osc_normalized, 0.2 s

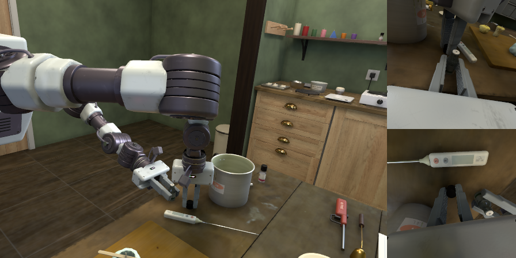R 393 -432 4, 0 0 -100, -60 80 0, 19. L 384 -382 19, -7 -97 -23, -100 7 0, 22. Camera -124 -798 467, 76 56 -33, 61 -79 8

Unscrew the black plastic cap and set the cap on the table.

[0.002, -0.002, -0.008, 0.000, 0.000, 0.000, 0.32, -0.002, 0.003, -0.008, 0.004, 0.004, 0.000, 0.12]
